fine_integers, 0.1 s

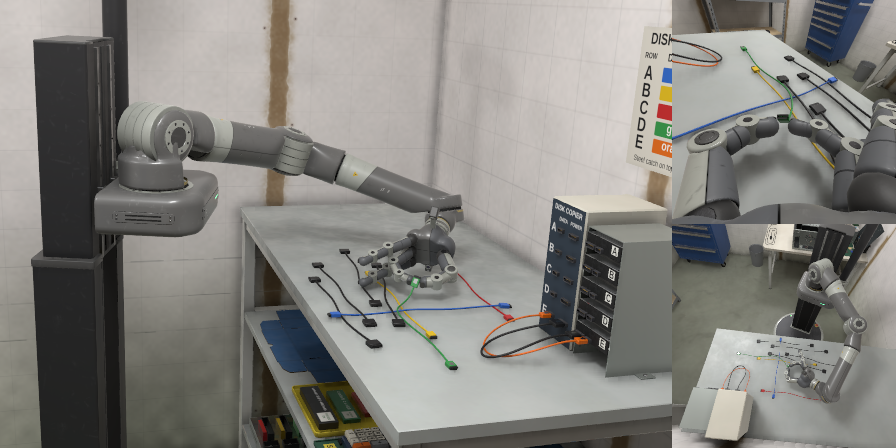R 602 36 39, -29 -88 -38, -96 29 5, 10, tips 0 -19 158, 30 117 164, 0 15 160, -30 117 163. Base. Camera 432 -1663 613, 0 97 -26, 100 2 5
60183,3593,3903,12405,-16205,7785,1038,0,-1855,15794,3034,11650,16385,0,1513,16037,-3035,11719,16291,0,0,0

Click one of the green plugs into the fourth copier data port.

60227,3704,3889,12422,-16207,7781,1161,0,-1924,15789,3034,11450,16585,0,1571,16034,-3034,11674,16345,-1,1,0
